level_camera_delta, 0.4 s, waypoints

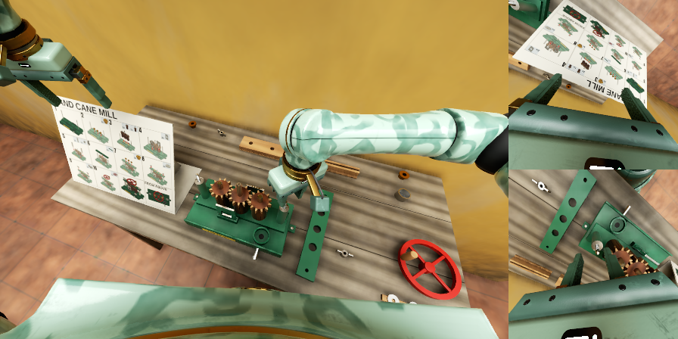R 87 432 216, 1 100 -2, -89 0 -46, 38. L -398 282 385, 0 99 15, -100 -1 6, 110. Base. Camera 622, 0 82 57, 100 0 0

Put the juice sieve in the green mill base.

R570460520499471500523 L501501499499500499500 B500500500
